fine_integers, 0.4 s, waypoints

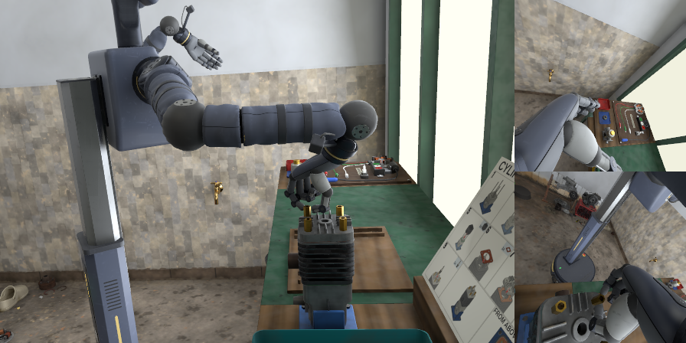R 223 -610 245, 0 0 -100, -33 94 0, 9, tips 18 30 106, 18 64 108, 6 43 74, -10 41 66, -21 39 60. L 480 371 554, 64 -54 -54, -44 -84 32, 96, tips 15 12 123, 21 -106 124, 4 -106 125, -13 -107 122, -28 -104 102. Base. Camera -273 -1347 576, 45 86 -26, 88 -48 -7
22333,-60991,24475,5261,-30956,2,865,1767,2994,10608,1761,6416,10757,642,4301,7372,-981,4052,6613,-2105,3931,5967,48022,37056,55440,23659,-3779,11112,9600,1504,1197,12309,2112,-10564,12424,395,-10617,12530,-1256,-10692,12154,-2815,-10437,10222,0,0,0

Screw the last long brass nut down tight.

22318,-60935,24432,5800,-30858,2,871,1774,2999,10607,1759,6401,10747,639,4380,7324,-984,4069,6590,-2075,3935,5982,47894,37104,55467,23648,-3780,11115,9600,1503,1195,12310,2112,-10563,12425,395,-10616,12531,-1257,-10692,12153,-2816,-10436,10223,-4,-2,0
